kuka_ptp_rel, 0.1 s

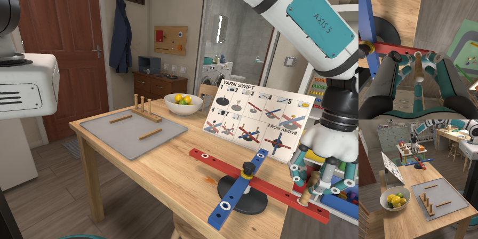R joints 31 66 56 -3 57 82, 661 -374 891, -1 -4 -100, -37 -93 4, 34, tips 0 -25 147, 23 -7 147, 15 21 146, -15 20 147, -24 -8 147. Torso joints 754. Base. Camera 198 -474 1175, 50 77 -40, 85 -51 8

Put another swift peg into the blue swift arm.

PTP_REL {A1 -0.04, A2 -0.77, A3 0.27, A4 0.01, A5 0.50, A6 0.01}
GRIP(33.4)
SET_ring({ring_x 0.9, ring_y -1.1, ring_z 0.1})
